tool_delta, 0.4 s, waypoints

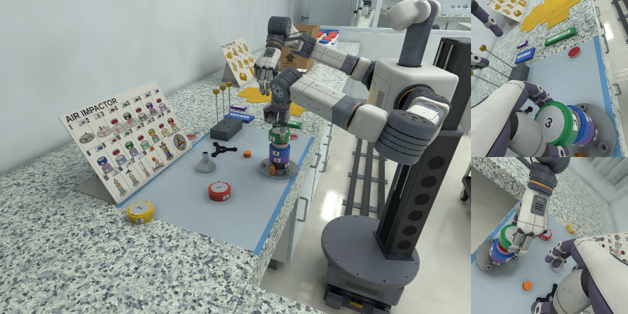R 122 305 1036, 0 100 0, -47 0 -88, 63, tips 15 8 124, 24 86 125, 6 86 125, -10 40 66, -22 39 59. L 147 415 898, 0 100 0, 6 0 -100, 66, tips 15 -6 125, 24 -87 126, 7 -87 125, -10 -43 56, -22 -42 51. Base. Camera 567, 0 49 87, 100 0 0

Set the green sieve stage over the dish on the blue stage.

R497497500501500501501t500500500i500500500m500500500r500500500l500500499 L505493505500501505486t500483500i499509500m500510499r500500500l500500500 B500500500
